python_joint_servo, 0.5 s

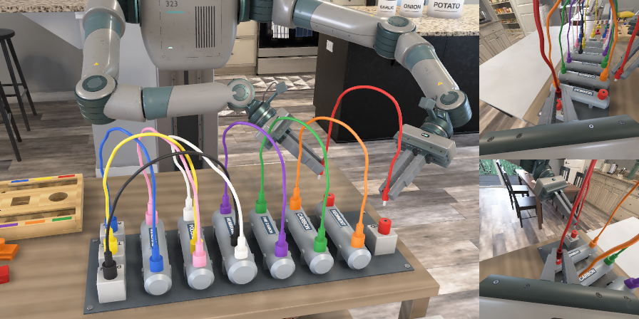R joints 67 8 -83 94 -142 47 38, 658 242 155, 45 68 -58, 83 -55 0, 13. L joints 80 50 -98 57 -29 53 -85, 791 357 150, 37 -73 -58, -89 -46 0, 13. Torso joints 797. Base. Camera 1650 -176 692, -88 19 -44, 21 98 2
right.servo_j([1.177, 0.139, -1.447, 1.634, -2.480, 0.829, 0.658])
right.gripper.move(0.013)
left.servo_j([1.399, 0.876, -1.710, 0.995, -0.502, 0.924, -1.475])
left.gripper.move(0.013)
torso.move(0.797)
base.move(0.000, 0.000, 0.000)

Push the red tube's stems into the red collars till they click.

right.servo_j([1.145, 0.082, -1.462, 1.519, -2.527, 0.781, 0.654])
right.gripper.move(0.000)
left.servo_j([1.350, 0.820, -1.688, 0.883, -0.477, 0.941, -1.527])
left.gripper.move(0.000)
